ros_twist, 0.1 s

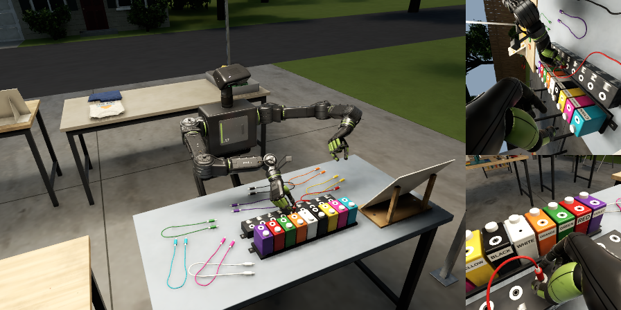R 596 60 70, 45 46 -76, 71 -70 0, 10, tips 15 29 124, 15 64 126, 6 44 74, -10 40 66, -22 39 59. L 568 317 234, 70 -14 -70, 20 98 0, 13, tips 15 -27 124, 15 -66 125, 6 -44 74, -10 -40 66, -21 -39 60. Base. Camera 1495 -566 935, -81 32 -49, 39 92 -4

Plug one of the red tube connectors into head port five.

right_twist: {linear: {x: 0.001, y: -0.014, z: -0.001}, angular: {x: 0.00, y: 0.00, z: 0.00}}
right_gripper: {position: 0.002}
right_thumb: {thumb_x: 0.000, thumb_y: 0.000, thumb_z: 0.000}
right_index: {index_x: 0.000, index_y: 0.000, index_z: 0.000}
right_middle: {middle_x: 0.000, middle_y: 0.000, middle_z: 0.000}
right_ring: {ring_x: 0.000, ring_y: 0.000, ring_z: 0.000}
right_little: {little_x: 0.000, little_y: 0.000, little_z: 0.000}
left_twist: {linear: {x: 0.000, y: 0.000, z: 0.000}, angular: {x: 0.00, y: 0.00, z: 0.00}}
left_gripper: {position: 0.013}
left_thumb: {thumb_x: 0.000, thumb_y: 0.000, thumb_z: 0.000}
left_index: {index_x: 0.000, index_y: 0.000, index_z: 0.000}
left_middle: {middle_x: 0.000, middle_y: 0.000, middle_z: 0.000}
left_ring: {ring_x: 0.000, ring_y: 0.000, ring_z: 0.000}
left_little: {little_x: 0.000, little_y: 0.000, little_z: 0.000}
cmd_vel: {linear: {x: 0.000, y: 0.000}, angular: {z: 0.00}}
